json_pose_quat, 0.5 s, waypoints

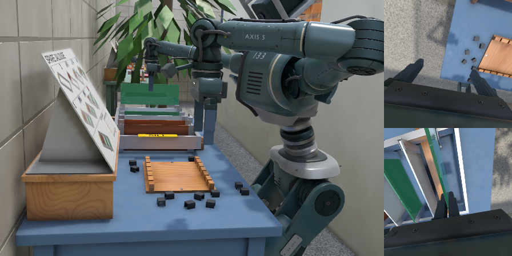R 400 -672 184, 0 0 -100, 1 -100 0, 5. L 338 362 224, 0 1 -100, 0 -100 -1, 110. Base. Camera 496 1151 417, -16 -96 -22, -99 15 5
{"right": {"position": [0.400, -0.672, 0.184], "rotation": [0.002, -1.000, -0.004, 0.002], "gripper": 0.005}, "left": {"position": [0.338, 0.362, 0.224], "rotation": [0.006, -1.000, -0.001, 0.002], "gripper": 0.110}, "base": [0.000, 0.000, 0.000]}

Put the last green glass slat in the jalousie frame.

{"right": {"position": [0.400, -0.671, 0.145], "rotation": [0.002, -1.000, -0.004, 0.001], "gripper": 0.000}}
